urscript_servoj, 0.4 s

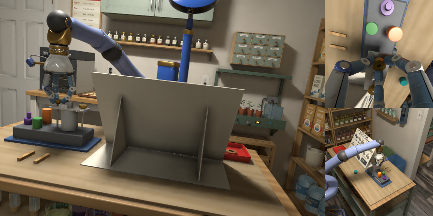R joints 19 46 45 48 -31 95 -171, 629 -11 162, 0 -1 -100, -100 -6 0, 21, tips 0 -18 146, 17 10 147, -15 9 147. Torso joints 499. Base. Camera 1144 658 313, -87 -45 -18, -47 88 11
servoj([0.3319, 0.8011, 0.7768, 0.8365, -0.5346, 1.6618, -2.9807])
rq_move(218)
set_thumb([0.000, -0.018, 0.146])
set_index([0.017, 0.010, 0.147])
set_middle([-0.015, 0.009, 0.147])
set_torso([0.499])
set_base([0.000, 0.000, 0.0000])

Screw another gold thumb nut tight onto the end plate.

servoj([0.3382, 0.7998, 0.7771, 0.8560, -0.5326, 1.6456, -2.9765])
rq_move(244)
set_thumb([0.000, -0.010, 0.142])
set_index([0.004, 0.003, 0.140])
set_middle([-0.003, 0.001, 0.140])
set_base([0.000, 0.000, -0.0004])
